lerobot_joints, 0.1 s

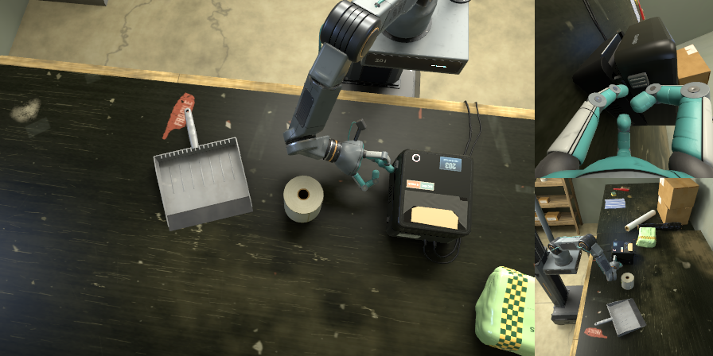R joints 29 60 94 31 104 -131, 547 -17 93, 11 96 -26, 86 4 51, 10, tips 0 -1 147, 16 9 109, -17 10 109. Torso joints 520. Camera 987 -227 1226, -31 -9 -95, -14 99 -5
{"j1.pos": 29.3, "j2.pos": 60.4, "j3.pos": 94.3, "j4.pos": 30.8, "j5.pos": 103.6, "j6.pos": -131.3, "grip.pos": 7, "thumb_x.pos": 0.0, "thumb_y.pos": -1.2, "thumb_z.pos": 147.0, "index_x.pos": 16.2, "index_y.pos": 9.4, "index_z.pos": 108.8, "middle_x.pos": -16.7, "middle_y.pos": 9.7, "middle_z.pos": 108.5, "t1.pos": 520.2}

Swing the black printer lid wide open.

{"j1.pos": 30.0, "j2.pos": 60.7, "j3.pos": 96.7, "j4.pos": 30.5, "j5.pos": 102.5, "j6.pos": -133.4, "grip.pos": 7, "thumb_x.pos": 0.0, "thumb_y.pos": -0.6, "thumb_z.pos": 147.0, "index_x.pos": 16.3, "index_y.pos": 9.4, "index_z.pos": 108.7, "middle_x.pos": -16.2, "middle_y.pos": 9.0, "middle_z.pos": 109.1, "t1.pos": 520.2}
